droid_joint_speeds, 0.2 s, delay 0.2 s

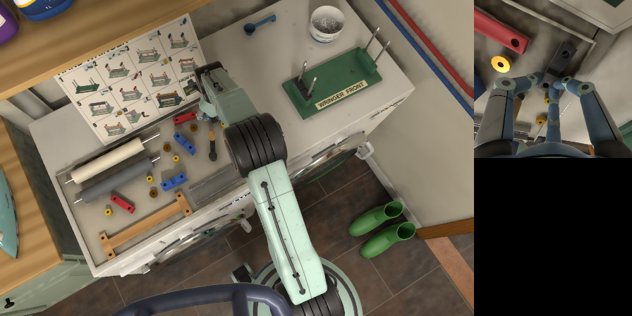R joints 8 45 81 1 47 90, 569 -83 27, 0 0 -100, -16 -99 0, 11, tips 0 -25 146, 5 5 144, -5 5 144. Torso joints 286. Base. Camera 121 98 1125, 25 -14 -96, -50 -86 0

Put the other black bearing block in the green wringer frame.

[0.18, -0.28, 0.07, 0.03, 0.21, -0.23, 0.90, 0.000, 0.000, 0.000, -0.002, 0.001, 0.008, 0.000, 0.000, 0.000, 0.000, 0.000, 0.000, 0.00]
